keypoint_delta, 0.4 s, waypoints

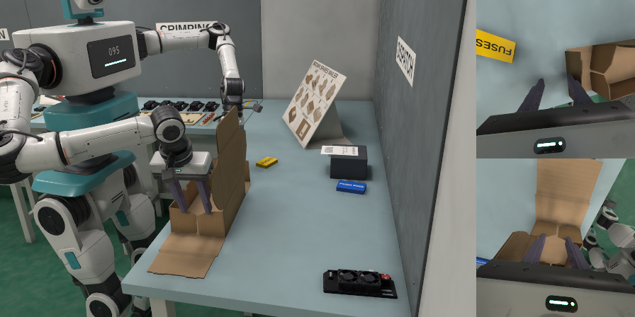R -127 481 867, 11 94 33, -97 3 23, 52. L -46 532 1218, -6 96 -27, -21 -28 -94, 60. Base. Camera 564, -2 38 92, 100 5 0

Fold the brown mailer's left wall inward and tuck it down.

R498516501494504499494500498 L493508467510526544513491559 B500500500
